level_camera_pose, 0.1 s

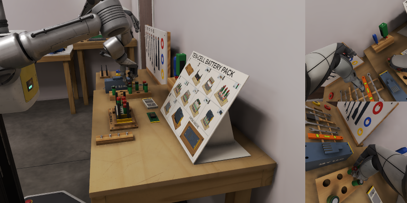R -135 376 1256, 0 100 0, 62 0 78, 5, tips 16 35 134, 18 64 135, 7 47 77, -11 43 69. L -151 123 1405, 0 100 0, -98 0 -21, 104, tips 9 10 133, 25 -112 135, 6 -113 135, -11 -113 131. Base. Camera 448, -1 36 93, 100 2 0
R466594564500600500562500578005t500500500i500500500m500500500r500500500 L462531601500600500402500479104t500500500i500500500m500500500r500500500 B500500500

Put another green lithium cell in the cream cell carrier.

R466593564500600500562500579000t502517494i502485495m500500497r500500497
